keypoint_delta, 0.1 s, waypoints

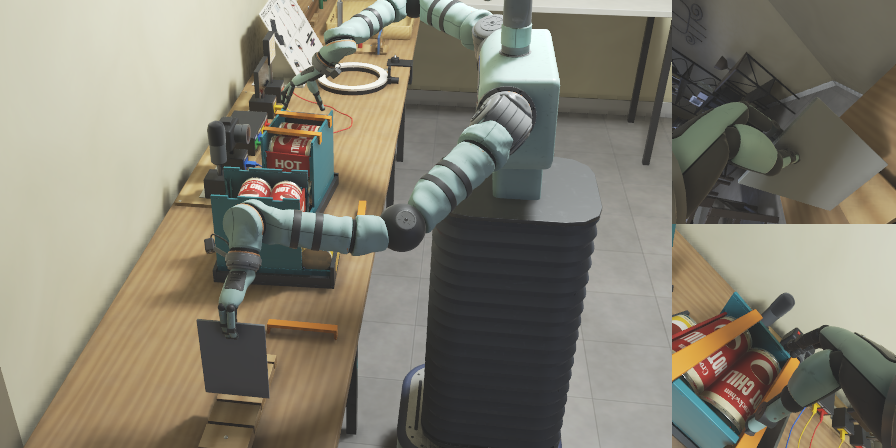R -92 906 2032, 0 100 0, -99 0 15, 81, tips 13 -10 103, 18 89 104, 3 90 105. L -198 975 1189, -2 99 -14, 15 14 98, 0, tips 13 -34 103, 18 -44 106, 4 -45 105. Base. Camera 1177, 0 53 85, 100 1 0

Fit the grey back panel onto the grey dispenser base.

R501500501499499499499499499 L491481509499500501499500501t507461472i497529481m500516491 B500500500
